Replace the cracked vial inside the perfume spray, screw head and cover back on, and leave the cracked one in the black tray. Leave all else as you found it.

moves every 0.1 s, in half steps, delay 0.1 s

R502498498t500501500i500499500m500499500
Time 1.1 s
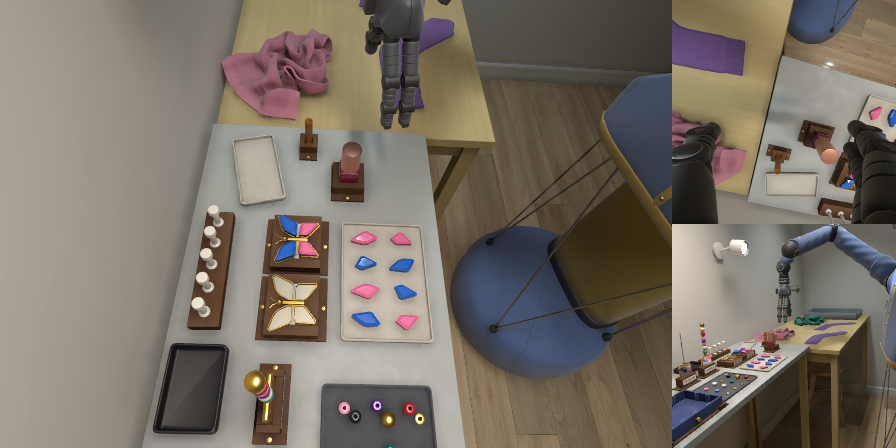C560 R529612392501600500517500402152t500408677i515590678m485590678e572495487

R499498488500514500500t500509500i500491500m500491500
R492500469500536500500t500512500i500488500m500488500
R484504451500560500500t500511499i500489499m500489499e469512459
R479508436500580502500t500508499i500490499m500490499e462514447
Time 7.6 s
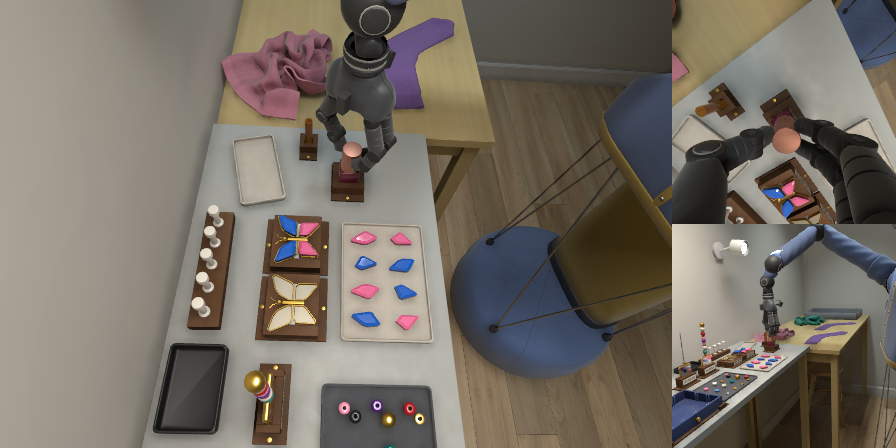C560 R516629366500600500584500446023t500477676i515522678m485523678e559495455

R502496496500398500500
R502496496500398500500e514476477
R502496496500398500500
R502496496500398500500
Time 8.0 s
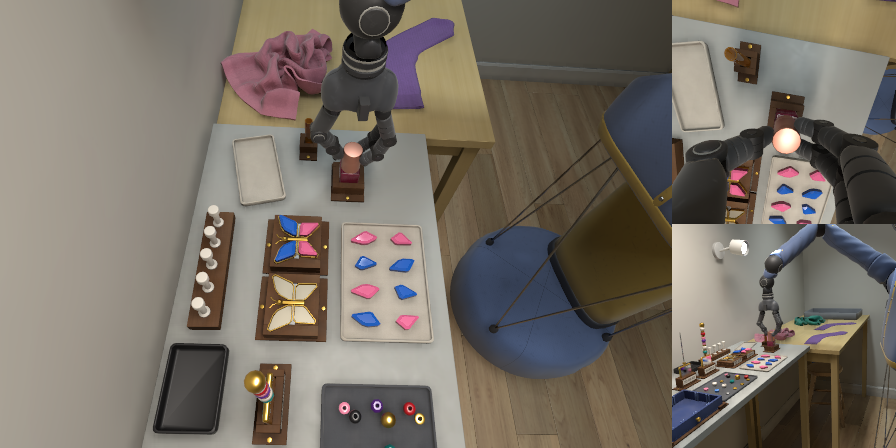C560 R516629365500600500596500527023t500477676i515522678m485523678e563488449

R502496496500398500500e514476475
R502496498500398500500
R504494496500398500500e518472473
R504496498500398500500
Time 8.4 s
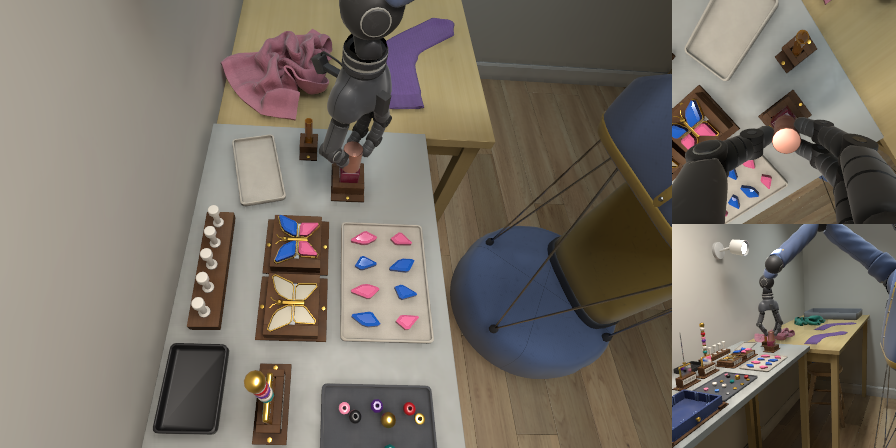C560 R516629365501600500560499580023t500477676i515522678m485523678e566483445

R504496498500398500500
R506496498500398500500e516476473
R506496498500400500500
R506496498500402500500
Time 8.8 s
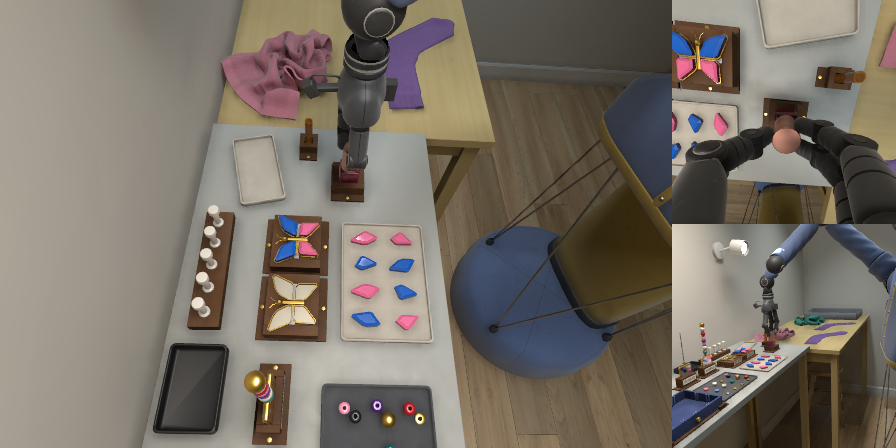C560 R516629365500600500489500599023t500477676i515522678m485523678e570477439

R504496500500402500500e509490485
R504496500500402500500e502498496
R504496500500404500500e496506506
R504496500500414500500e482520523
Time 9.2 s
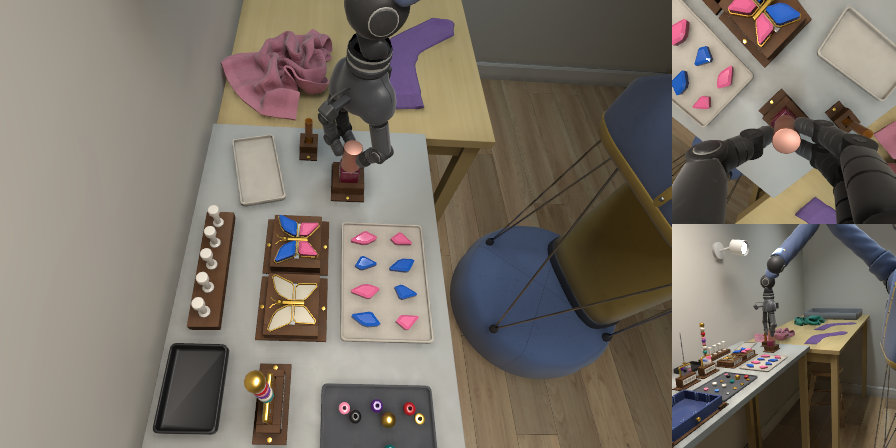C560 R517628365500600500421500561023t500477676i515522678m485523678e573474436

R502496500500428498500t500522491i500483493m500481493e471536540
R502498500500458498500t500508497i500493498m500493498e471538538
Rt500499500i500501500m500501500e478530526
R504496496500504500500t500498500i500502500m500502500e482524519
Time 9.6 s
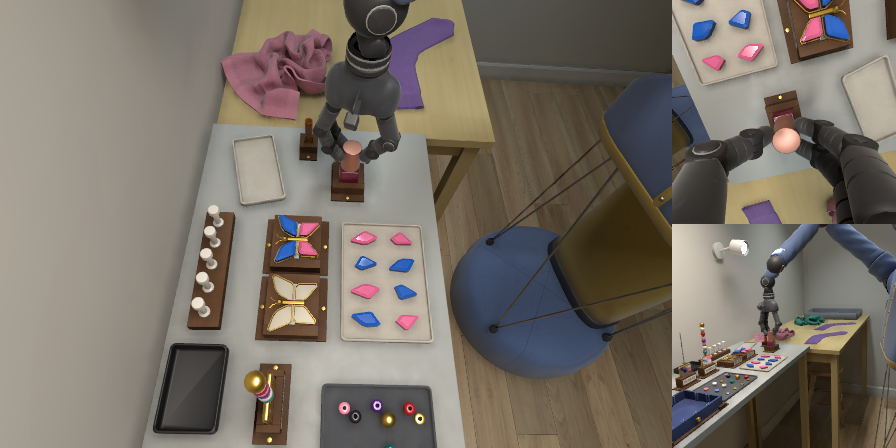C560 R517629366500600500405500532024t500476676i515522678m485524678e569478442

R504496496500512500500t500497500i500503500m500503500e480528522
R502498496500536500500t500497500i500504500m500504500e460558545
R500498496500562500500t500494500i500507500m500506500e440596567
R500498498500584500500m500504500e443600564
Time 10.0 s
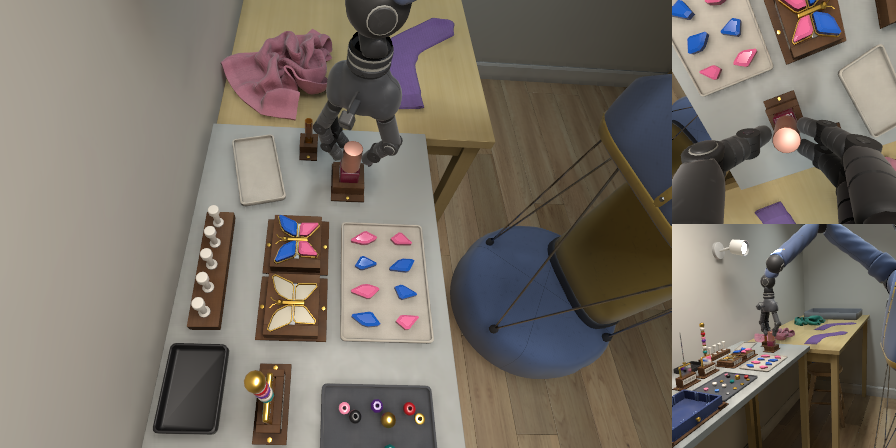C560 R517628365500600500412500548032t500472676i515526678m485528678e565485448

R500500498500596500500t500497500i500503500m500502500
R502496496502600500500
R502496494502600500500
R500498496500600502500
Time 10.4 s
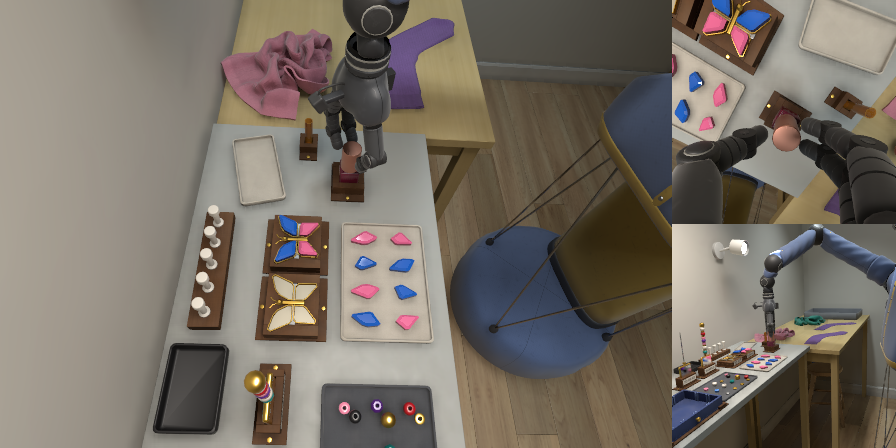C560 R517628365500600500464500593040t500468676i515531678m485531678e557500458

R498500498500600502500e487530511
R500500500500600500500
R500496498500596500500e492516505
R502496500500590500500e496506502
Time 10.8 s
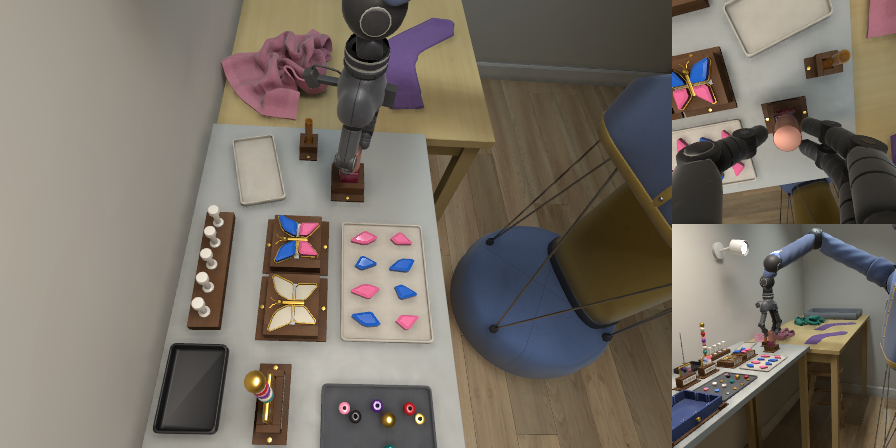C560 R516629365500600500536500593040t500468676i515531678m485531678e554506460

R502496498500592500500
R502498500500598500500e491524509
R500498500500600500500
R500498500500600502500
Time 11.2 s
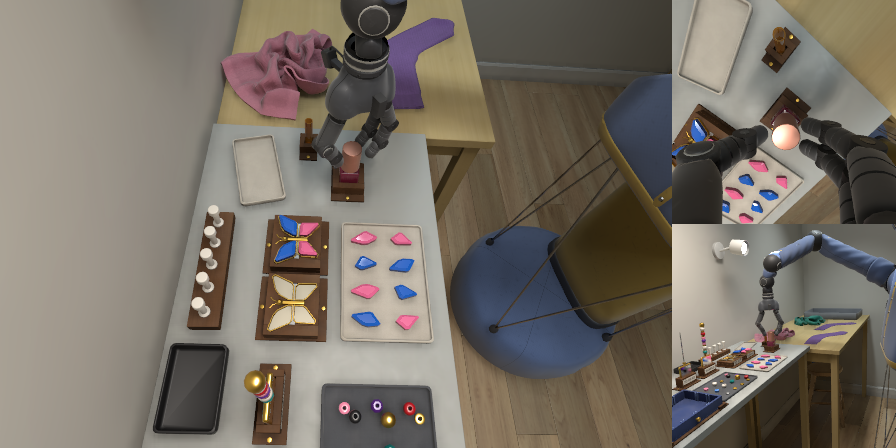C560 R516628365500600500587500549040t500468676i515531678m485531678e553508461

R502498500500602502500t500501500i500499500m500498500e489526509
R504498502500602500500t500506499i500495499m500494499
R502496500500600500500t500502500i500498500m500497500
R502498500500600500500m500499500e491524507
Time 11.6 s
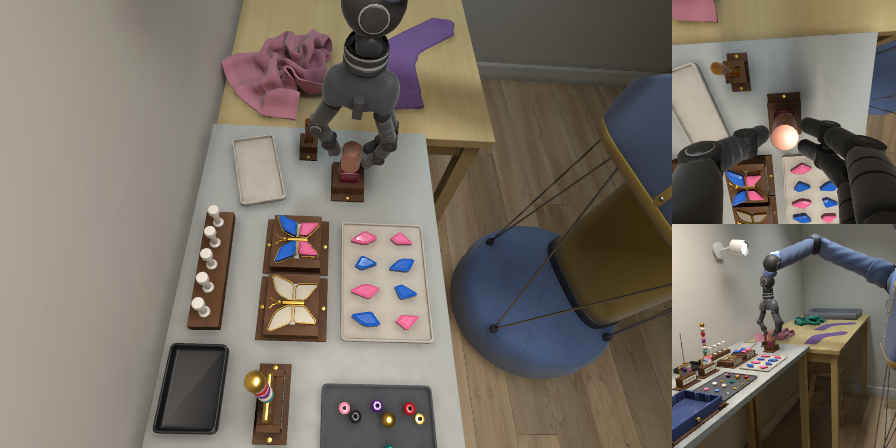C560 R516628366500600500595500468033t500472676i515528678m485527678e551515464

R502498500500600500500
R504496498500600500500m500501500
R506498498500598500500t500499500e492522505
R504498500500596500500
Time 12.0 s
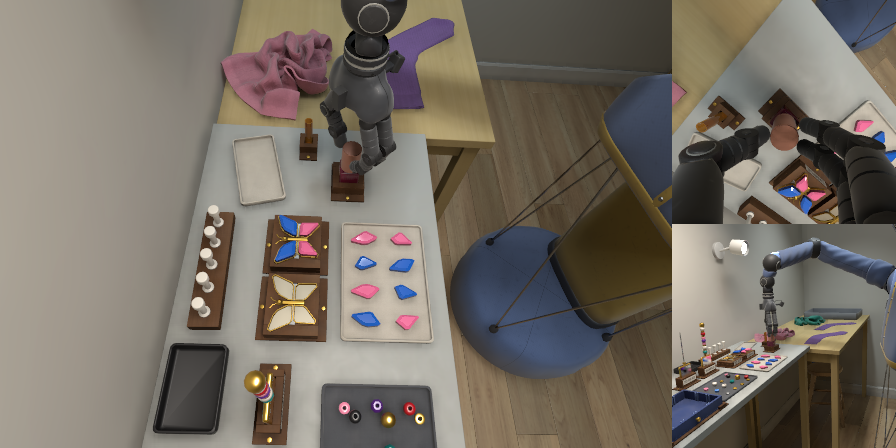C560 R516629366500600500550500413035t500471676i515528678m485528678e549519466

R504496500500596500500
R504498498500588500500t500504500i500495500m500495500e498508502
R504498498500570500500e509474493
R504496498500546500500t500504500i500495500m500495500e513462491
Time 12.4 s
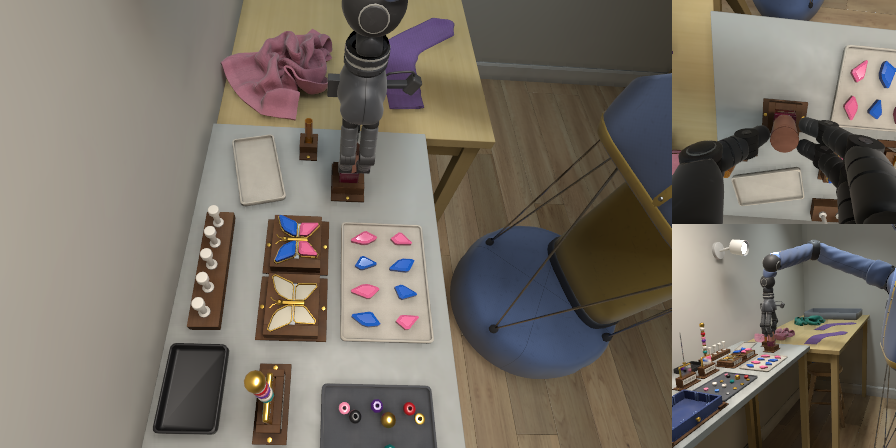C560 R516629366500600500494500400032t500472676i515526678m485526678e549521466

R504496498500522500500t500504500i500495500m500494500
Rt500499500i500495500m500499500
Rt500499500i500495500
Rt500510497i500494498m500492497
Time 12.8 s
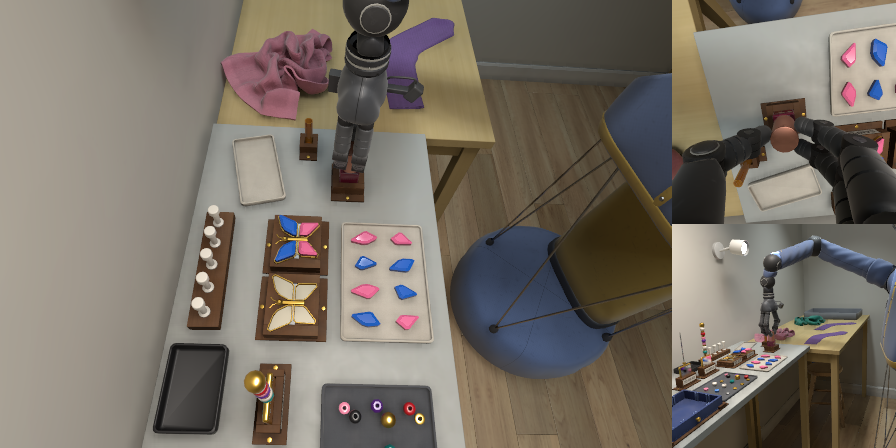C560 R516628366500600500480500402027t500473677i515522678m485523679e550516465

Rt500522492i500488495m500484494
R502498498500498502500t500522491i500487494m500483494
R502496498500484502500t500521492i500486494e511474491
R502496500500466500500i500486495m500483494e517458485
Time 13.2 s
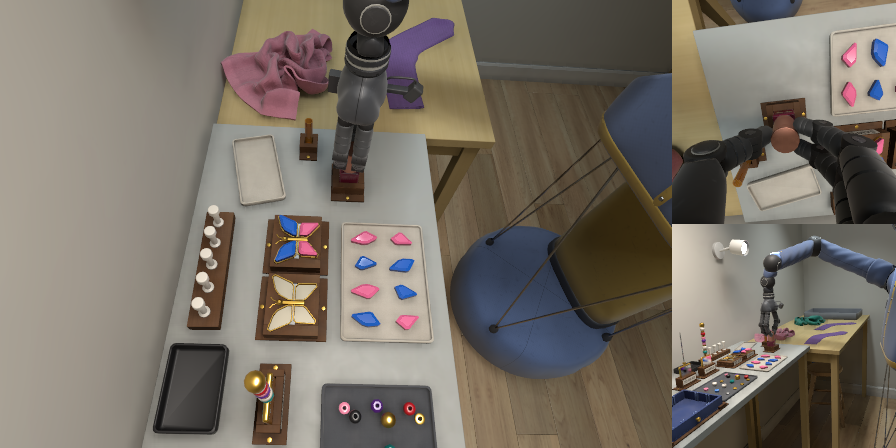C560 R516629366500600500481500402023t500476676i515521678m485522678e550516465

R502496498502440500500i500485495m500482494
R500496498502416500500t500521492e507478491
R498498500500406500500t500524490i500482493m500479492
R500496498500408500500t500526489i500480493m500477492
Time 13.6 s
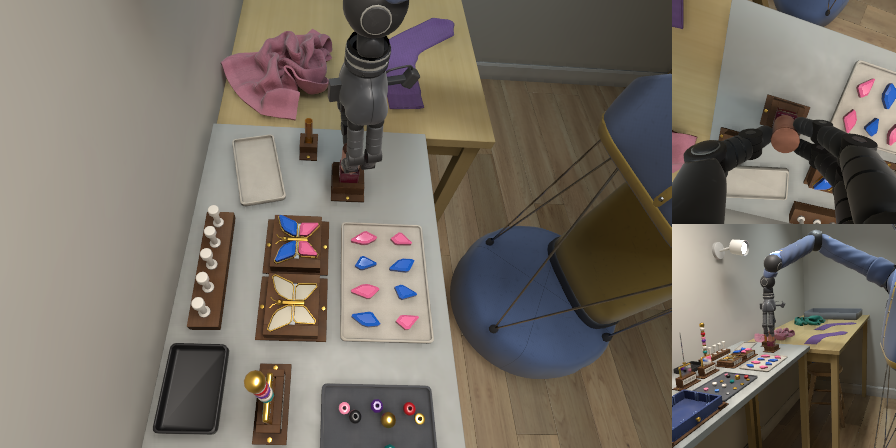C560 R516628366500600500538500407023t500476676i515520678m485522678e554507462

R502496498500410500500t500527488i500479492m500476491
R500496496502406500500
R500496496502402500500
R500496496500402500500
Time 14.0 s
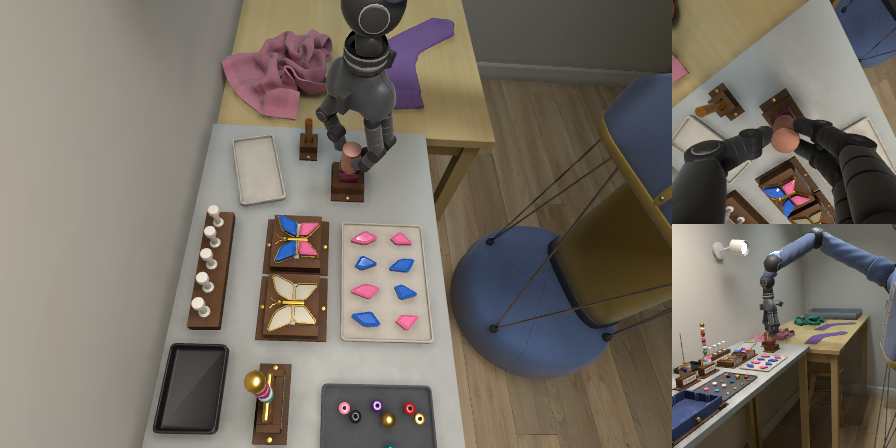C560 R516628366500600500583500445023t500476676i515520678m485522678e554505461

R502496498500402500500e509480489
R502496498500400500500
R502496496500400500500
R502496496500400502500e511476483
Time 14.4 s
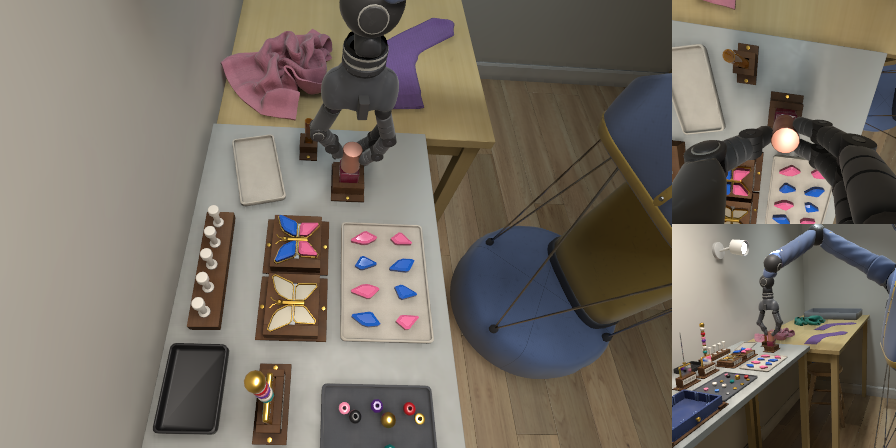C560 R516628366501600500597499523023t500476676i515520678m485522678e557499457

R502496496500400502500
R504496496500400500500
R504498496500400500500e512476481
R504498496500400500500
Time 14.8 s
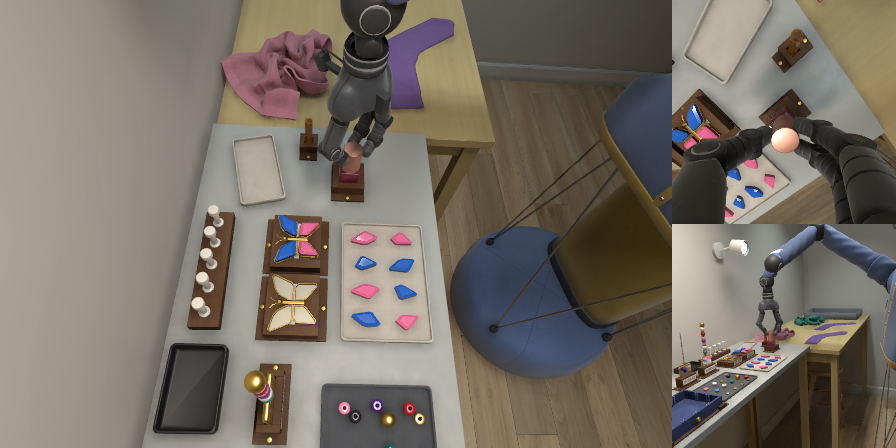C560 R516628365501600500564499577023t500476676i515520678m485522678e559495455

R504496496500398500500
R504496498500396500500e515476483
R504496498500396500500
R504496498500396500500
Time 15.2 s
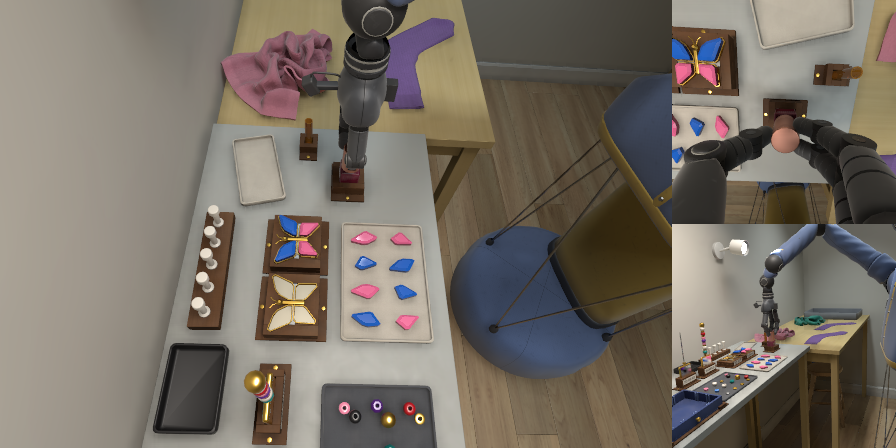C560 R516628365500600501494499600023t500476676i515520678m485522678e563488450

R504496498498396500500e516474481
R504496500498396500500
R506494502500396500500
R504492500500410500500e500504504
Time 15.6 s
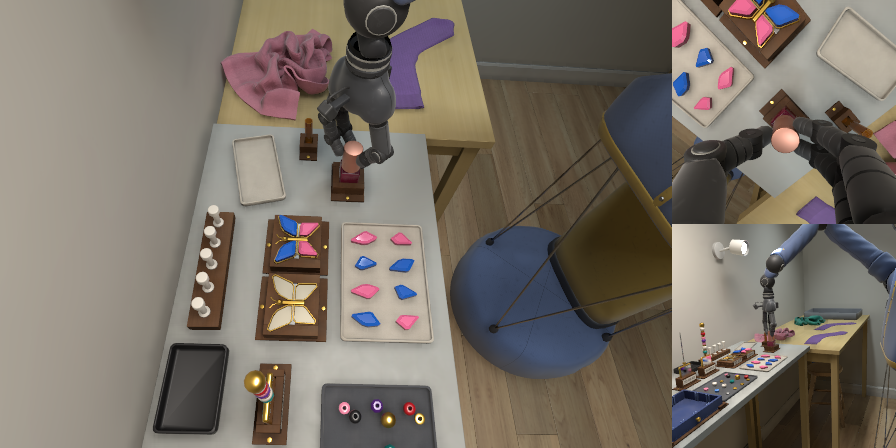C560 R517628365500600500427500568023t500476676i515520678m485522678e567482445

R504490498500430500500e479532532
R502488500500460500500e475538536
R502484500500484500500e486524525
R504486496e493512509
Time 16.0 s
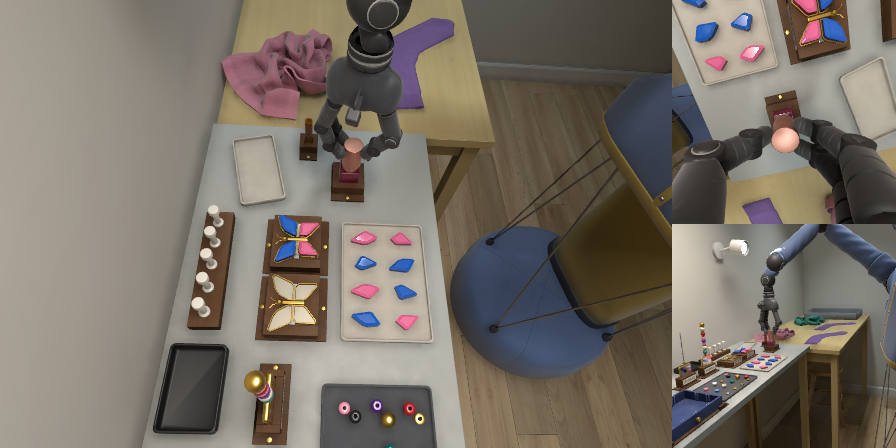C560 R517626365500600500405500531023t500476676i515520678m485522678e566484449

hold
hold
hold
hold
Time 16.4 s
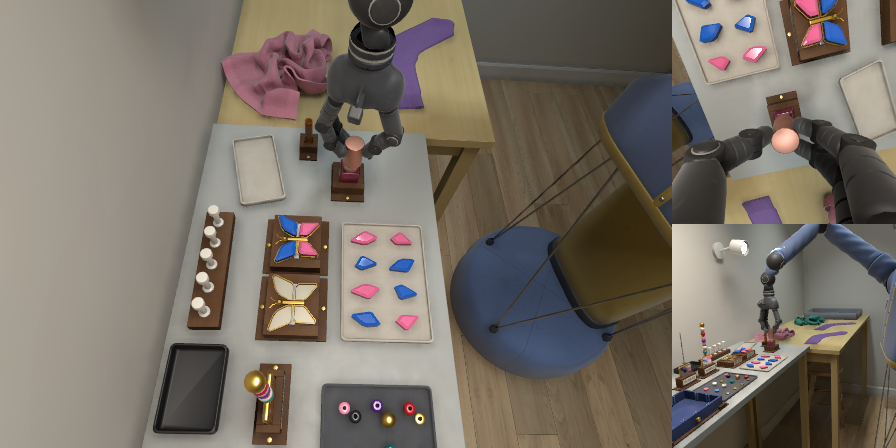C560 R517625365500600500405500530022t500476676i515519677m485522678e565485450

R502496500
hold
R502496500
hold
hold
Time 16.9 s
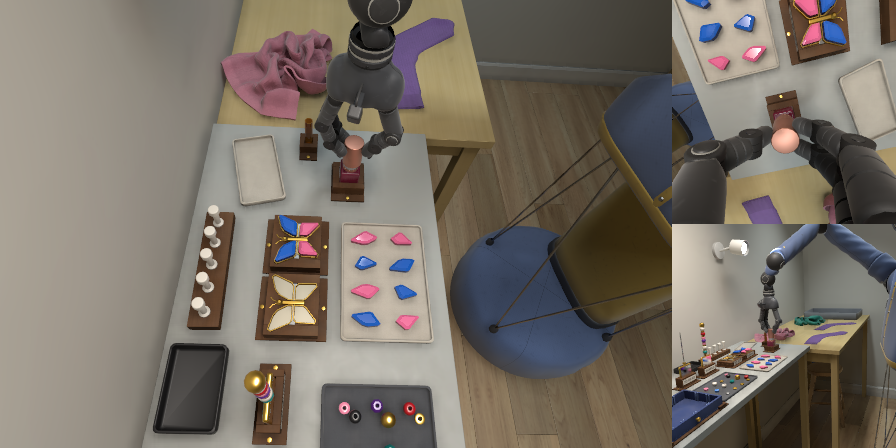C560 R517625366500600500405500531022t500476676i515519677m485522678e565485451

hold
R502474498t500525490i500482493m500478492
R506450498500506500500t500522491i500484494m500480493
R521440494500532500500t500520493i500486495m500482494
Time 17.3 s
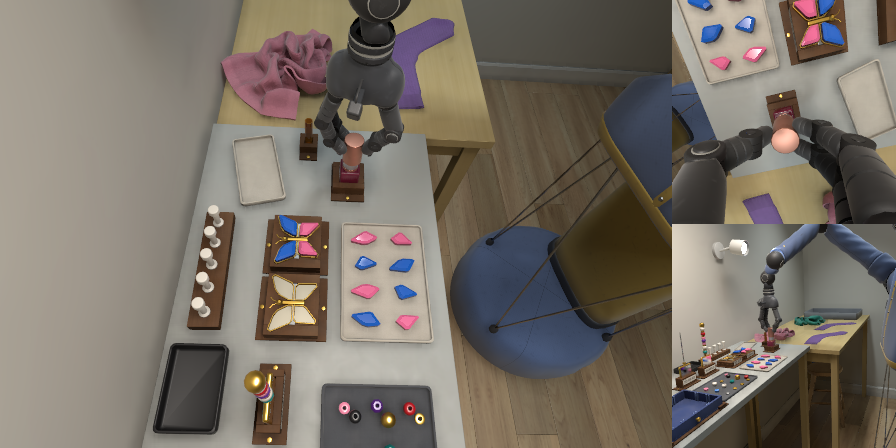C560 R517620366500600500405500532022t500476676i515519677m485522678e567483452

R537450487500560500500t500518493i500487495m500483494e498510524
R546472482502578500500t500517494i500488496e471546534
R548492482502584500500t500517494i500489496m500484494e466552527
R547502484500588500500t500516494e477536514
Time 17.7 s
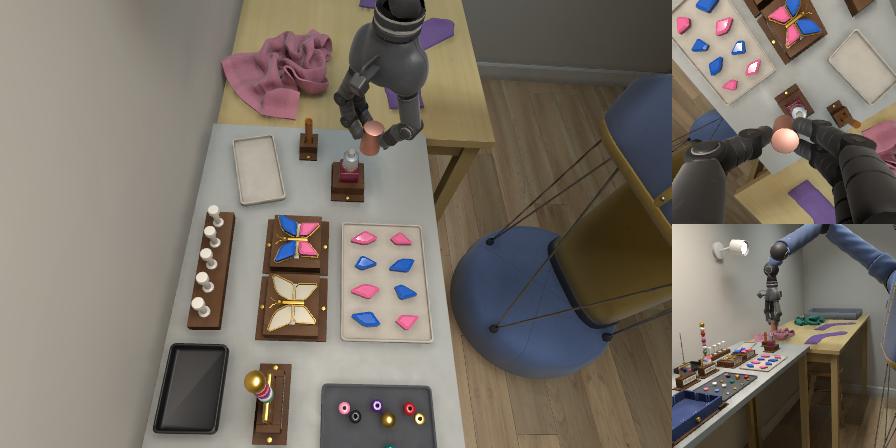C560 R524614363499600500428499569023t500476676i515520678m485522678e566486456

R552500482500588500500i500490496m500485494e486522505
R551500484500588500500t500516495m500485495e486520501
R545510484500588500500e482524501
R537520487500588500500t500515495m500486495e478530498
